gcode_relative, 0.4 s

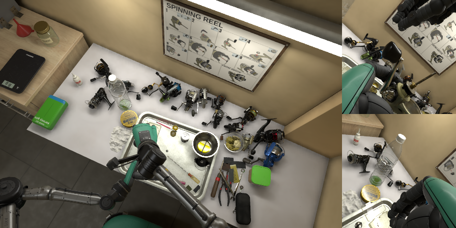R 549 96 270, 0 16 -99, 85 52 8, 0, tips 15 42 124, 24 50 125, 7 50 125, -10 41 61, -21 40 55. L 501 12 174, 50 -85 -16, -87 -50 -2, 85, tips 14 6 125, 24 -91 126, 6 -97 126, -10 -43 56, -22 -42 51. Base. Camera 399 -78 1039, 34 12 -93, 35 -94 0

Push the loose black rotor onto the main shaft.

T1 G91 G1 X-4.9 Y-0.7 Z-16.4 A-0.5 B-0.2 C-0.5 S0.0
T2 G91 G1 X0.0 Y0.0 Z0.0 A0.0 B0.0 C0.0 S69.3
T2 M100 (thumb) 1.1 -0.1 -0.1
